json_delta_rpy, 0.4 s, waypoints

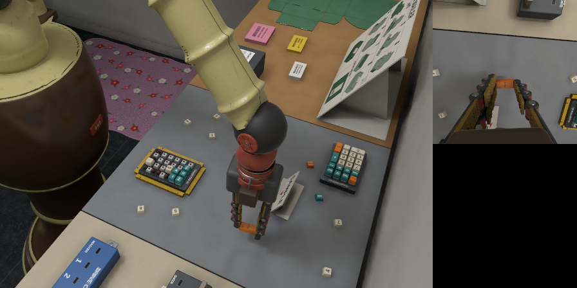R 660 -200 78, 0 0 -100, -100 6 0, 34. Base. Camera 708 -622 779, -18 65 -74, 96 27 0

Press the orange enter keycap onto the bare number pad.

{"arm": {"position": {"x": -65.7, "y": 27.3, "z": 9.5}, "rotation": {"roll": 0.2, "pitch": 0.5, "yaw": 40.3}, "grip": 0.22}, "base": {"forward": -0.1, "left": -0.2, "turn_left": 0.0}}
